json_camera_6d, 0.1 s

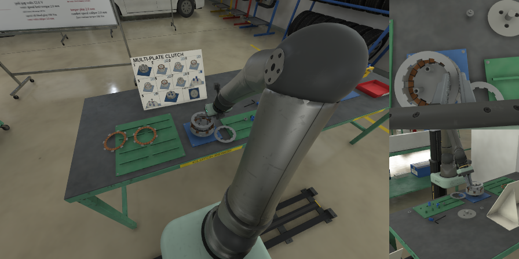R 88 -70 762, -17 24 96, 94 -25 23, 16. Base. Camera 626, 0 -66 -75
{"arm": {"position": [0.088, -0.070, 0.762], "rotation": [-0.289, -0.939, 0.185, 0.943, -0.245, 0.226], "gripper": 0.016}, "base": [0.000, 0.000, 0.000]}

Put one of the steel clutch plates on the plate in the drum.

{"arm": {"position": [0.089, -0.059, 0.774], "rotation": [-0.290, -0.939, 0.184, 0.942, -0.247, 0.226], "gripper": 0.000}, "base": [0.000, 0.000, 0.000]}
